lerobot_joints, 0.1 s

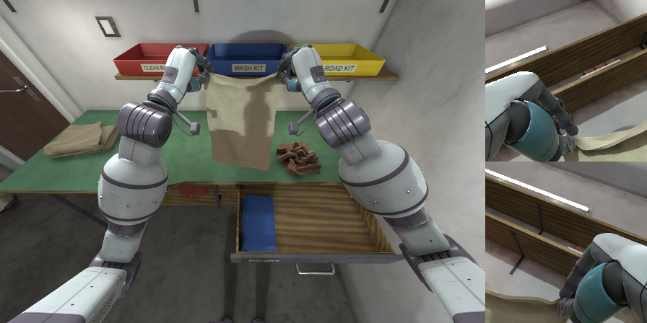R joints 48 39 -23 133 -4 -41 48, 708 -122 1277, 89 29 -36, 34 11 93, 0, tips 20 49 152, 25 69 154, 6 69 154. L joints 42 20 -11 133 10 -42 18, 710 115 1275, 89 -29 -36, -34 11 -93, 0, tips 22 -51 152, 34 -68 156, 6 -66 153. Torso joints 499. Base. Head 0 49. Camera 182 0 1464, 66 0 -75, 0 -100 0
{"right_j1.pos": 48.4, "right_j2.pos": 38.7, "right_j3.pos": -23.3, "right_j4.pos": 133.4, "right_j5.pos": -4.3, "right_j6.pos": -41.1, "right_j7.pos": 48.4, "right_grip.pos": 0, "right_thumb_x.pos": 19.7, "right_thumb_y.pos": 48.8, "right_thumb_z.pos": 151.6, "right_index_x.pos": 25.3, "right_index_y.pos": 68.7, "right_index_z.pos": 153.9, "right_middle_x.pos": 5.6, "right_middle_y.pos": 68.6, "right_middle_z.pos": 154.2, "left_j1.pos": 42.4, "left_j2.pos": 20.2, "left_j3.pos": -11.1, "left_j4.pos": 133.2, "left_j5.pos": 10.4, "left_j6.pos": -42.3, "left_j7.pos": 18.3, "left_grip.pos": 0, "left_thumb_x.pos": 21.8, "left_thumb_y.pos": -51.2, "left_thumb_z.pos": 151.9, "left_index_x.pos": 33.9, "left_index_y.pos": -68.1, "left_index_z.pos": 155.9, "left_middle_x.pos": 6.5, "left_middle_y.pos": -66.1, "left_middle_z.pos": 153.2, "t1.pos": 498.6, "forward.pos": 0.0, "left.pos": 0.0, "turn_left.pos": 0.0, "pan.pos": 0.0, "tilt.pos": 48.6}

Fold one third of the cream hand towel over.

{"right_j1.pos": 48.3, "right_j2.pos": 38.1, "right_j3.pos": -22.9, "right_j4.pos": 133.8, "right_j5.pos": -5.1, "right_j6.pos": -41.3, "right_j7.pos": 48.4, "right_grip.pos": 0, "right_thumb_x.pos": 25.8, "right_thumb_y.pos": 77.8, "right_thumb_z.pos": 138.9, "right_index_x.pos": 28.6, "right_index_y.pos": 47.7, "right_index_z.pos": 144.6, "right_middle_x.pos": 6.5, "right_middle_y.pos": 57.7, "right_middle_z.pos": 148.8, "left_j1.pos": 42.4, "left_j2.pos": 19.9, "left_j3.pos": -11.0, "left_j4.pos": 133.5, "left_j5.pos": 9.8, "left_j6.pos": -42.1, "left_j7.pos": 18.2, "left_grip.pos": 0, "left_thumb_x.pos": 25.6, "left_thumb_y.pos": -80.0, "left_thumb_z.pos": 138.6, "left_index_x.pos": 28.2, "left_index_y.pos": -43.2, "left_index_z.pos": 144.6, "left_middle_x.pos": 6.5, "left_middle_y.pos": -58.3, "left_middle_z.pos": 149.2, "t1.pos": 498.6, "forward.pos": 0.0, "left.pos": 0.0, "turn_left.pos": 0.0, "pan.pos": 0.0, "tilt.pos": 48.6}
